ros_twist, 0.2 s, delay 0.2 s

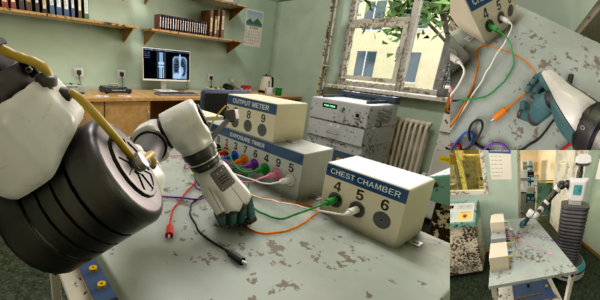R 381 -569 804, 46 -14 -88, -72 -64 -28, 10, tips 17 29 106, 18 64 108, 6 43 74, -10 40 66, -22 39 60. Base. Camera -186 -449 1109, 95 -16 -27, -14 -99 8

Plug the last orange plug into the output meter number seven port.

twist: {linear: {x: -0.066, y: 0.000, z: 0.009}, angular: {x: 0.00, y: 0.00, z: 0.00}}
gripper: {position: 0.012}
thumb: {thumb_x: 0.000, thumb_y: 0.000, thumb_z: 0.000}
index: {index_x: 0.000, index_y: 0.000, index_z: 0.000}
middle: {middle_x: 0.000, middle_y: 0.000, middle_z: 0.000}
ring: {ring_x: 0.000, ring_y: 0.000, ring_z: 0.000}
little: {little_x: 0.000, little_y: 0.000, little_z: 0.000}
cmd_vel: {linear: {x: 0.000, y: 0.000}, angular: {z: 0.00}}
